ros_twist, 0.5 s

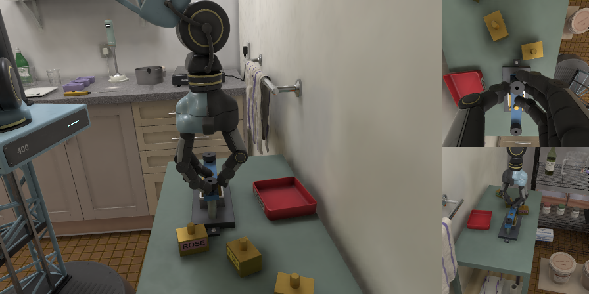R 675 -127 110, 0 0 -100, -98 -21 0, 25, tips 0 -22 176, 30 9 174, 0 26 179, -30 9 174. Camera 819 -663 403, -21 90 -38, 98 20 -5

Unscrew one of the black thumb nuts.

twist: {linear: {x: -0.005, y: 0.000, z: 0.000}, angular: {x: 0.00, y: 0.00, z: 0.00}}
gripper: {position: 0.028}
thumb: {thumb_x: 0.000, thumb_y: -0.035, thumb_z: 0.013}
index: {index_x: 0.000, index_y: 0.005, index_z: 0.000}
middle: {middle_x: 0.000, middle_y: 0.048, middle_z: 0.014}
ring: {ring_x: 0.000, ring_y: 0.005, ring_z: 0.000}
